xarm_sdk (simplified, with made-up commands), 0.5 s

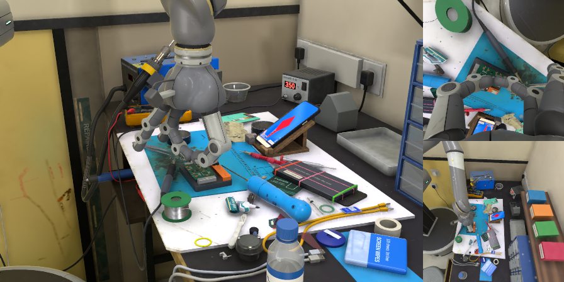R 480 -73 38, -2 3 -100, -62 78 4, 0, tips 0 -12 157, 30 114 166, 0 10 160, -30 113 165. Base. Camera 402 -833 381, 13 92 -37, 99 -15 -1
arm.set_servo_cartesian([480.1, -73.2, 37.8, 177.9, 0.0, -141.4])
arm.set_gripper_position(0)
arm.move_thumb(0.0, -12.0, 157.5)
arm.move_index(30.3, 114.0, 165.6)
arm.move_middle(0.0, 10.1, 160.1)
arm.move_ring(-30.3, 113.0, 165.4)
base.move(0.0, 0.0, 0.0)

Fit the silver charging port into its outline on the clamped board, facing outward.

arm.set_servo_cartesian([473.7, -67.0, 37.7, 177.9, 0.0, -105.3])
arm.move_thumb(0.0, -11.6, 157.1)
arm.move_index(30.3, 113.9, 165.7)
arm.move_middle(0.0, 7.1, 158.5)
arm.move_ring(-30.3, 113.1, 165.3)
base.move(-0.1, 0.0, 0.0)
